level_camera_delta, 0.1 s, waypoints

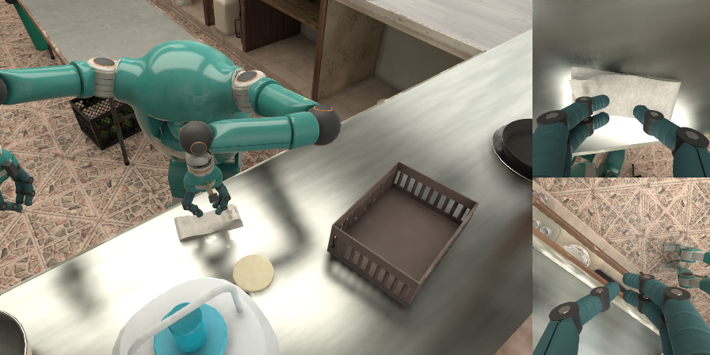R -565 677 583, 0 100 1, 19 -1 98, 3, tips 0 -10 145, 12 10 147, -12 9 147. L -146 757 630, 0 100 1, -92 0 -39, 28, tips 0 23 145, 12 -22 146, -12 -22 146. Camera 816, 0 71 70, 100 0 0

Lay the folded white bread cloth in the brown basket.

R500500500500500500501t500500500i500500500m500500500 L447502478500500500501t500500500i500500500m500500500
